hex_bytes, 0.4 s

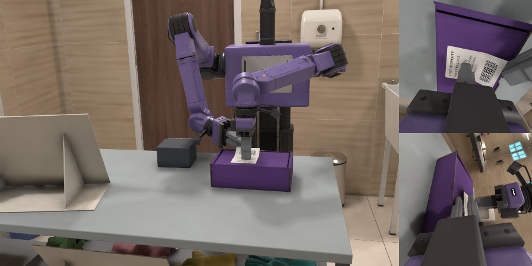R 125 394 1287, 65 24 -72, 6 -96 -27, 13. L 128 406 1203, -1 100 -3, 25 3 97, 0. Base. Camera 493, -1 26 96, 100 4 0

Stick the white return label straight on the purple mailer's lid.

81C8796C99467C5753DC180582D74A800800800C6C800800800
